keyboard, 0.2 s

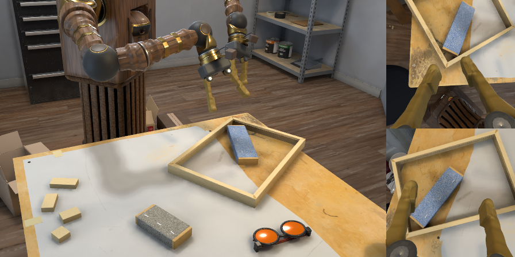R 119 438 1008, 43 81 -40, -85 21 -49, 100. L 170 447 1216, 4 76 -65, -70 -45 -56, 34. Camera 602, 2 47 88, 100 -4 0

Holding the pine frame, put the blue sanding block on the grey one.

R> d18 f11 w11 i2 e6 j4 L> d5 f14 s10 i4 q2 j3
